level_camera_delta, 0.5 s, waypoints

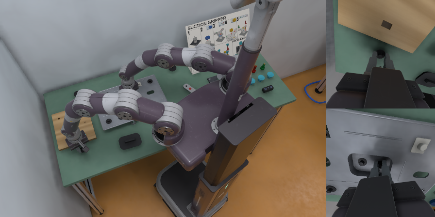R -185 1313 900, 0 100 0, 77 0 64, 11. L -418 1334 598, 1 100 1, 84 -1 54, 23. Base. Camera 1365, 0 85 53, 100 0 0

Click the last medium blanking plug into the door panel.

R500512500500482499489 L499507500500500500500
